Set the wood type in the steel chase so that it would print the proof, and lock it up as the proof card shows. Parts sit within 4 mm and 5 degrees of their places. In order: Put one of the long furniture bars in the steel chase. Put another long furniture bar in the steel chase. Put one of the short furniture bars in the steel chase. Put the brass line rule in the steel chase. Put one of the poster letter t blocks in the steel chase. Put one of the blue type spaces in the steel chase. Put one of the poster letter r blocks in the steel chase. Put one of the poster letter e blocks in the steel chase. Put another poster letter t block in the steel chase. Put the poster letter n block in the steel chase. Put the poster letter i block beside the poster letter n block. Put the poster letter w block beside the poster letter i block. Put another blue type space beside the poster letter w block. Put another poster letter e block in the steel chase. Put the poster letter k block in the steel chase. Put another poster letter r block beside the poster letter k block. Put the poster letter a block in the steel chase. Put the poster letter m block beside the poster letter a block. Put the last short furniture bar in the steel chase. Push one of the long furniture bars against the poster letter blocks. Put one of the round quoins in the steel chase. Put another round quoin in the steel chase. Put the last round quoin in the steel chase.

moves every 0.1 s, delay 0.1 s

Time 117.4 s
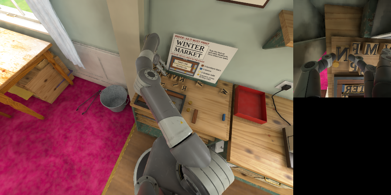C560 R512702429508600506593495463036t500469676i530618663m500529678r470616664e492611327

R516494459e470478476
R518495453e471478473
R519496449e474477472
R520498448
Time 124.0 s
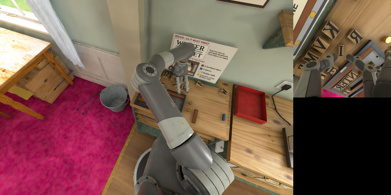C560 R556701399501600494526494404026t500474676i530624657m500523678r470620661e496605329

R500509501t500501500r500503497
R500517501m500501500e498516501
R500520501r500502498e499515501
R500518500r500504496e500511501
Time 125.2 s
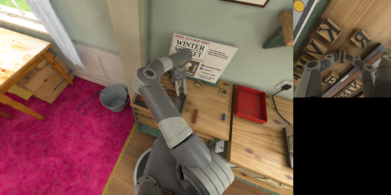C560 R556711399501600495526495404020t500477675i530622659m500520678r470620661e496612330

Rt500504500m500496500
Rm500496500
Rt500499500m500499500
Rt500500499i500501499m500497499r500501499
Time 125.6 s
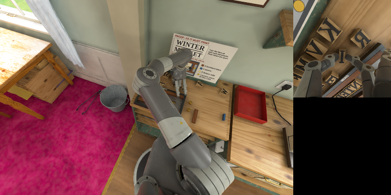C560 R556711399501600495526495404016t500479676i530622660m500518678r470623659e496612330

Ri500500499r500499501
Rt500503500i500499501m500496499r500498502
hold
Rr500499501
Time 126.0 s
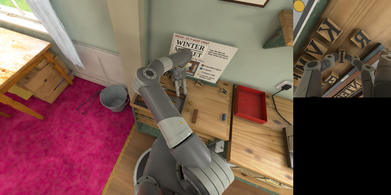C560 R556711399501600495526495404016t500478676i530618663m500517678r470621660e496612330

R500497499i500501499r500499501
R500493499t500502499
R500489500
R500486500i500499501
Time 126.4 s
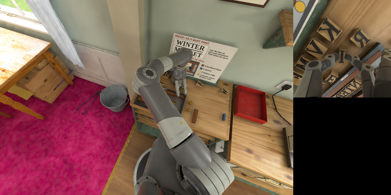C560 R556709399501600495526495404016t500478676i530619662m500518678r470620661e496610329

R500485500
R500485500500498500500
R499488498500491500500i500500499
R498492496500482500500
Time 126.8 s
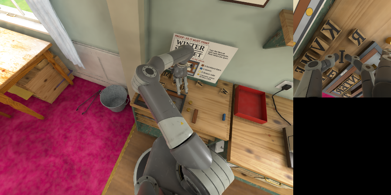C560 R556702399501600495532495405016t500478676i530618663m500518678r470620661e495605328

R496495492500472500500e493488494
R495495490500463500500e492481491
R494496489500458499500e495475491
R495496489500457500500e497475491
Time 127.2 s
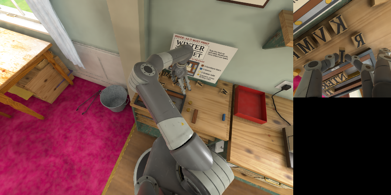C560 R554701395503600497570495429016t500478676i530614666m500518678r470620661e493597325

R495496488499456500500
R494496488499456500500
R494497489500456500500
R495498489500455500500e505473491
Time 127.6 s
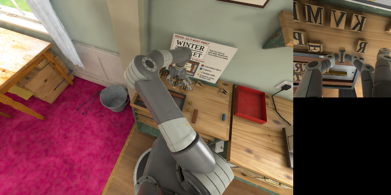C560 R552700390505600499599495489016t500478676i530614666m500518678r470620661e494585321

R495498488500456500500e507474491
R494498488500456500500e510473492
R495498488500456500500
R495499488499456500500
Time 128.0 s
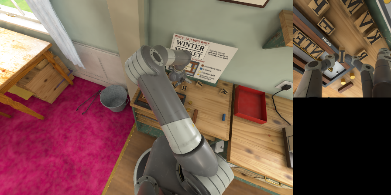C560 R549699385504600504578495562016t500478676i530614666m500518678r470620661e498573317

R495500488499456500500
R495500489500456500500e520478494
R495500489500456500500e520480495
R494501489500456500500e522481496
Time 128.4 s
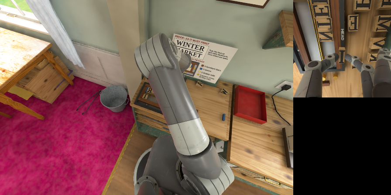C560 R547699379501600505520495598016t500478676i530614666m500518678r470620661e507562315

R495501489500456500500e524483497
R495502488499456500500e524485498
R495502489499456500500e524487498
R495503489500456500500e523489499
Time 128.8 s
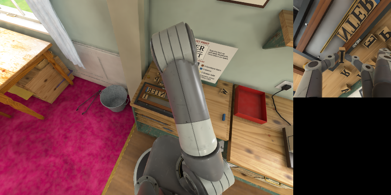C560 R544700375498600505453495588016t500478676i530614666m500518678r470620661e518555314

R495503489500458501500e521492499
R495503490499461501500
R496504492499468500500
R497504495500478500500
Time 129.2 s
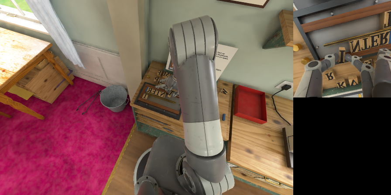C560 R542701371495600502414495551016t500478676i530614666m500518678r470620661e526553314

R499503497500489500500
hold
hold
hold
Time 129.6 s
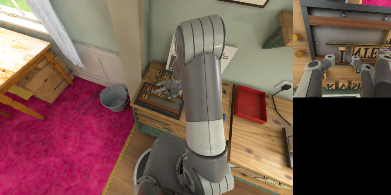C560 R542702370495600502408495538016t500478676i530614666m500518678r470620661e528552314

R500504501500500500500
R499508501
R499510501
R499510500
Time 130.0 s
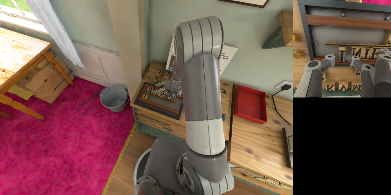C560 R541706370495600501407495538016t500478676i530614666m500518678r470620661e528554316

R500511499
R500511499
R500510500
R500507500t500501500i500505497m500497499
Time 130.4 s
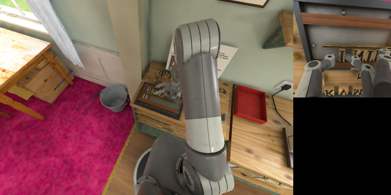C560 R541710370495600501407495538016t500478676i530614666m500518678r470620661e528557318

R500503500i500502499m500499500
Rt500499500i500499500m500501500
Rt500498500i500498502m500503500
R500501500t500496500i500497502m500505500
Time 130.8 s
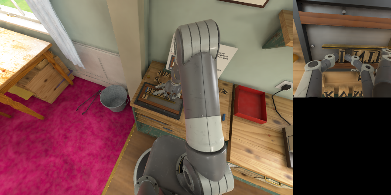C560 R541711370495600502408495538016t500477676i530614666m500517678r470620661e529558319

Ri500497503
Ri500497502m500506501
Rt500500499m500506502
R499501500501499501500t500501500m500507502
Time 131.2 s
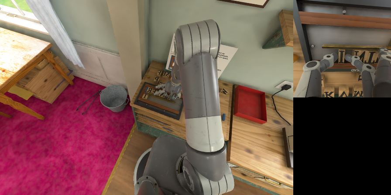C560 R541711370495600502408495538020t500474676i530611668m500518677r470620661e529558319

R500500500503499506500m500508502e517497501
R501499499504500511500m500509502
R502498499505500514500m500509502
R503498499506500515500
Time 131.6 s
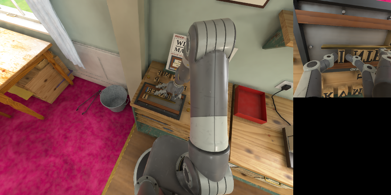C560 R542711369479597508410477536025t500475676i530611668m500524679r470620661e543556319

R504497499506500515500
R504498498505500515500
R504498499506500515500i500504497m500499500r500502499
R500498501505501511500t500499500i500510493m500497499r500503497
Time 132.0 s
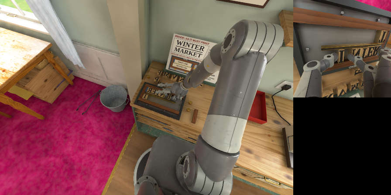C560 R543710369459590517417456533028t500475676i530613667m500527679r470620661e568558316

R493499503502501506500i500511491m500496499r500504497e512505500
R486500504i500509493e496503504
R485501505i500505495r500504496
R490500504
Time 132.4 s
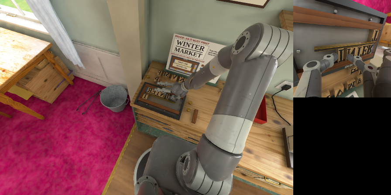C560 R538709371457588517418453533026t500475676i530624658m500524678r470623659e571559317

R495500503
R496500502i500505496
Ri500505496
hold
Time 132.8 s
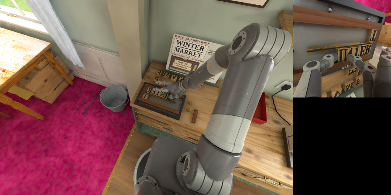C560 R536709372457588517418453533026t500474676i530622660m500524678r470624657e569559317

Ri500503497
hold
R501497499
R502491499t500501500
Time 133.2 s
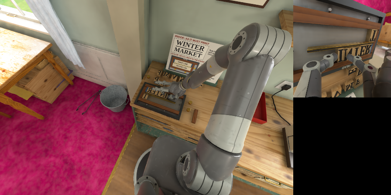C560 R536709372456588517418453533026t500474676i530624657m500524678r470624657e569559317

R502486499
R501482499t500500499
R508485500500497499500t500491500m500508500
R519491502499494498500t500483500m500517500
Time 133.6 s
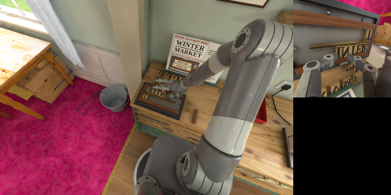C560 R539702372457589516417454531032t500471676i530625657m500527678r470624657e567554314

R533495504498491497500
R546495505498487495500
R554495505499484494500t500494500e505507505
R557496505499483494500e507510507
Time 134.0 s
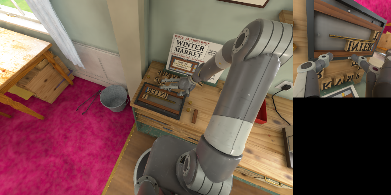C560 R560700373461592506409461513059t500458676i530625657m500540679r470624657e568555314

R558498506499483494500
R559498506499483493500
R559498505499483493500
R559498505500483493500
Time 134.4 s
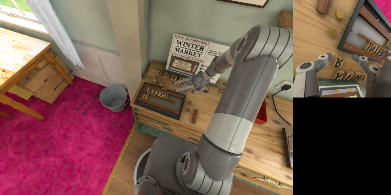C560 R583699375469595497405469491060t500457676i530625657m500541679r470624657e575561317

R558500506501483493500
R558500505502483493500e528516498
R558500505502483493500e538516491
R559500505502483494500e539518489
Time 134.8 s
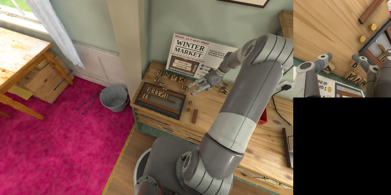C560 R609698377480598492409478466060t500457676i530625657m500541679r470624657e587568315

R558502505503483494500e539520487
R557503505504483494500e539522484
R551502504504485495500e534521485
R540501503503489496500e527518487
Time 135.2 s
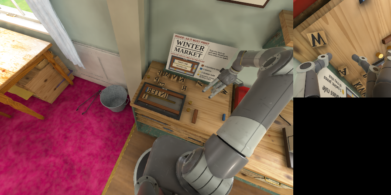C560 R634699379489599493419487442060t500457676i530625657m500541679r470624657e604578309

R531502503502491496500e529520483
R526503502502492497500e533525478
R522503501502494498500e529525479
R516503501502495498500e526526481
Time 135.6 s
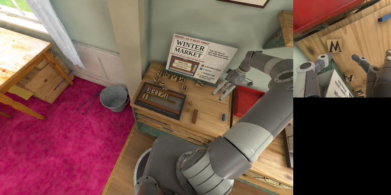C560 R646700380494600495427492432060t500457676i530625657m500541679r470624657e617588301

R512503502501495498500e525531479
R512501501501497498500e520528484
Re510514491
R501500500
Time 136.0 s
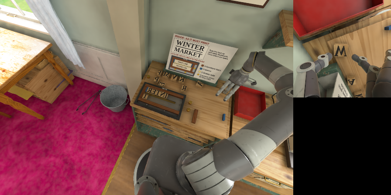C560 R651701380496600496430494429060t500457676i530625657m500541679r470624657e625599295

R499500501
hold
hold
R500509500
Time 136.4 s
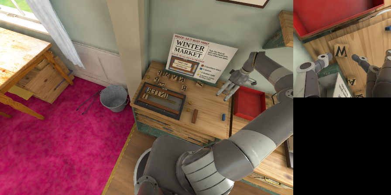C560 R651701380496600496430495429060t500457676i530625657m500541679r470624657e625599295

R499518501
R499521501
R501518501
R500513500
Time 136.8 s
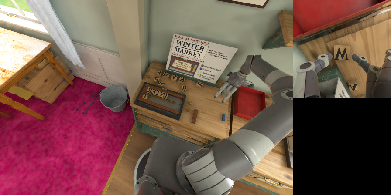C560 R652709381496600496430494429060t500457676i530625657m500541679r470624657e625604296

R499510499t500501500m500499500
R500506500t500503499i500497502m500496499r500498502
R500503500t500503500i500501500m500497500r500501500
R500501500i500498502m500496499r500498502
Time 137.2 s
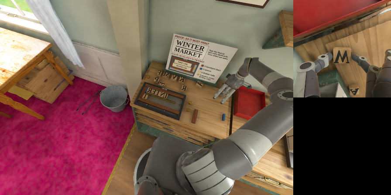C560 R651712381496600496430495429056t500459676i530623658m500538678r470624657e625605297

Rt500503500i500502499m500497500r500501499
Rt500505500m500495500
Rt500505500r500503497
Rt500501500m500499500
Rt500501499i500498502m500497499r500501499
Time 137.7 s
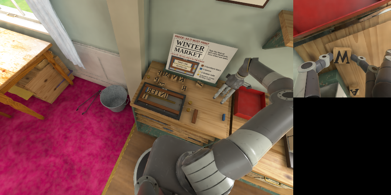C560 R651712381496600496430495429051t500461676i530625657m500536678r470621660e625605297

Ri500497503r500500499
Rt500502499i500496503m500496499r500499500
Rt500503500i500497503
hold
Ri500496503r500504497
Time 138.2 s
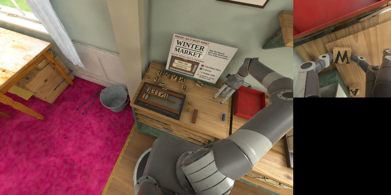C560 R651712381497600496430495429051t500461676i530621660m500535678r470615665e625606297

R500497500i500497502
R500493500
R500488500i500498501r500502498
R500486500
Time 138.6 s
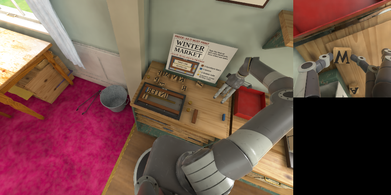C560 R651710381497600496430495429051t500461676i530617663m500535678r470619662e625604296

R500484500
R498485499r500498501
R489488498500504500500r500497502e502491493
R476491496500508501500
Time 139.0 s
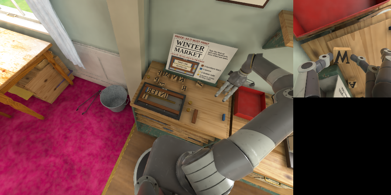C560 R649703380497600496428495431051t500461676i530615664m500535678r470617663e625599294

R462493494500512501500
R451493493500516500500
R444494492500519500500e498478491
R441494491500519500500e497481493
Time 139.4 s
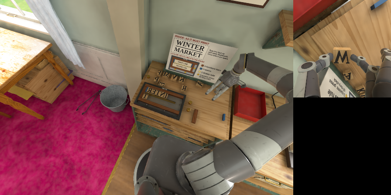C560 R629700378496600498414495449051t500461676i530615664m500535678r470616664e625590290

R441496491499519501500
R441497491499520501500
R441498491500520501500
R441499491500519501500e492488504
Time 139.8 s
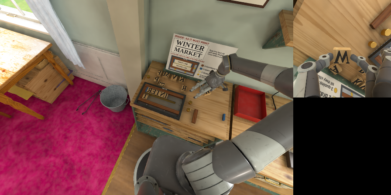C560 R603699374496600499403496478051t500461676i530615664m500535678r470616664e621581290

R441500491500519501500e491491508
R442500491500520501500e488491511
R441501491499520501500e486492514
R441503491499519501500e484494517
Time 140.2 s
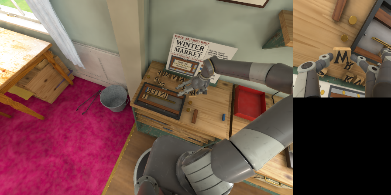C560 R576699370495600500400495508051t500461676i530615664m500535678r470616664e616577295

R444504492500518501500e483495519
R448504492500517501500e483497519
R458505493500514501500e486500517
R470506495500510500500e490502513
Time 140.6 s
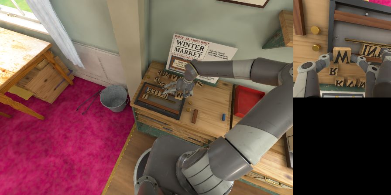C560 R554702366495600501406495533051t500461676i530615664m500535678r470616664e608575304

R486503498500505500500e495502506
R496501499e500501501
R500499500500500501500
hold
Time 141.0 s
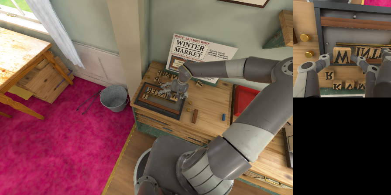C560 R550703366495600502407495538050t500461676i530616664m500535678r470616664e607576306

R500501500
R500504500
R501507500
R501509500
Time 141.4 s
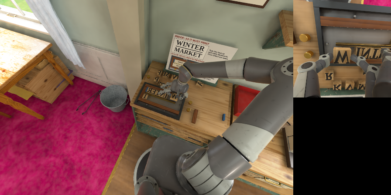C560 R550705366495600502407495538050t500461676i530616664m500535678r470616664e607577306

R500510500
R499511500
R499511500
R500510499
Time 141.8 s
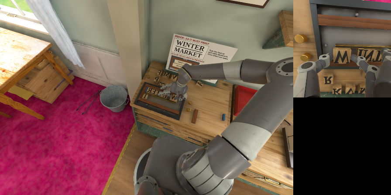C560 R550710366495600501407495537050t500461676i530616664m500535678r470616664e607580308

R501507500t500502500m500498500
R500503500t500501500m500499500
R500501500t500499500m500501500
Rt500498500m500502500
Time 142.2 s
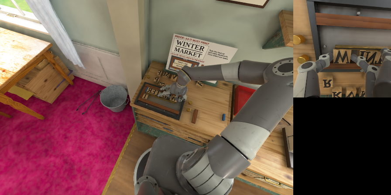C560 R550711366495600502407495537052t500461676i530616664m500537678r470616664e607581309

Rt500496500m500503500
Rt500496500m500504500
hold
Rm500504500
Rm500504500
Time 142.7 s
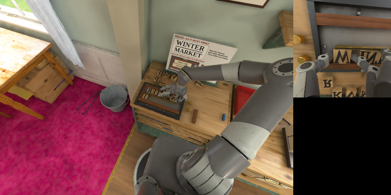C560 R550711366495600502407495537058t500457676i530616664m500538678r470616664e607581309

Rm500504500
R500500500501500501500m500505500
R500498500502500505500
R501496499503500509500
R503495499504500511500m500504500
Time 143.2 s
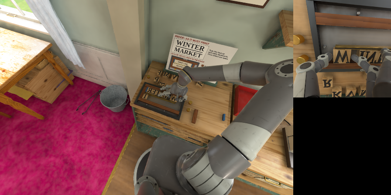C560 R550711366490599504408489537061t500457676i530615664m500541678r470616664e611582305

R502495499504500511500i500503498m500499500r500502498
R496497502503500507500i500506496r500505496e514510488
R489500504i500507495r500507495e502508502
R485500506i500505496r500506495
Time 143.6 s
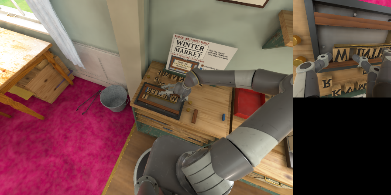C560 R549709367478597509410476536061t500457676i530620661m500542678r470619661e617586300

R487500505
R491500503i500501499
R495500502i500503497r500505496
Ri500503497r500505496
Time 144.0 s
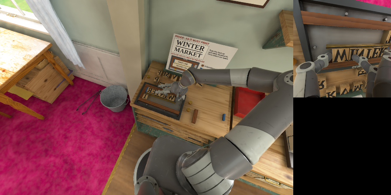C560 R544709368478597509410476536061t500457676i530622660m500541678r470619662e615586303

hold
Ri500502498r500503497
Ri500502498r500500499
R500499500
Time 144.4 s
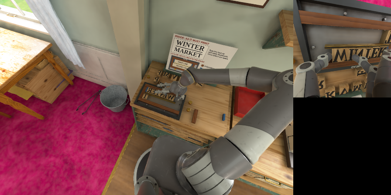C560 R544709369478597509410476536061t500457676i530621660m500541678r470624658e615586303

R501495500
R502490499
R502486499i500503497r500501500
R502484499t500502500i500504496m500497500r500502499
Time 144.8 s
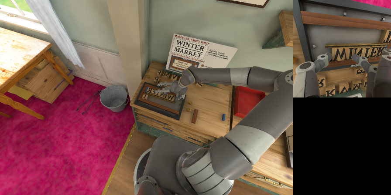C560 R544706368478597509410476536061t500457676i530620661m500541678r470623658e615583301

R510488495500505499500i500503497r500499502
R521493490499511499500i500505495m500498500r500499500e507489482
R534495485499517499500t500503500i500504496m500497500r500498501e511487474
R545495481498521498500t500501500i500503497m500499500r500502498e511482467
